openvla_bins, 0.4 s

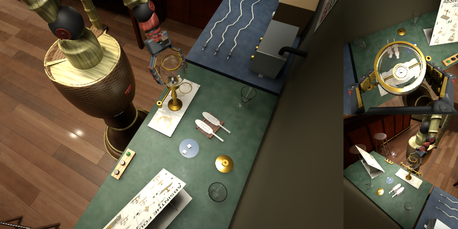R 4 -174 893, 39 76 52, -79 57 -23, 120. Base. Camera 1862, -6 -44 -89

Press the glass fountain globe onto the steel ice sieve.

128 128 129 127 127 127 213 128 128 128
